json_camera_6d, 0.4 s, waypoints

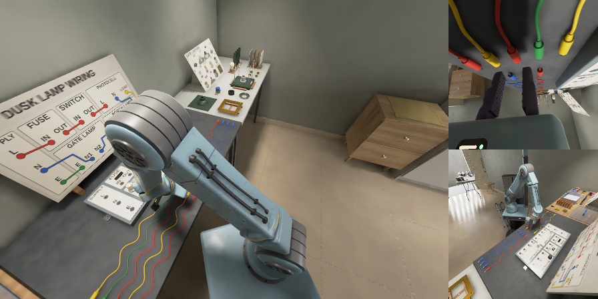R -201 161 696, 19 23 96, -93 -28 25, 27. Base. Camera 677, 0 -65 -76
{"arm": {"position": [-0.201, 0.161, 0.696], "rotation": [-0.320, 0.934, -0.160, -0.929, -0.276, 0.246], "gripper": 0.027}, "base": [0.000, 0.000, 0.000]}

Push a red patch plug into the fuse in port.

{"arm": {"position": [-0.203, 0.180, 0.715], "rotation": [-0.319, 0.934, -0.162, -0.930, -0.275, 0.245], "gripper": 0.027}, "base": [0.000, 0.000, 0.000]}
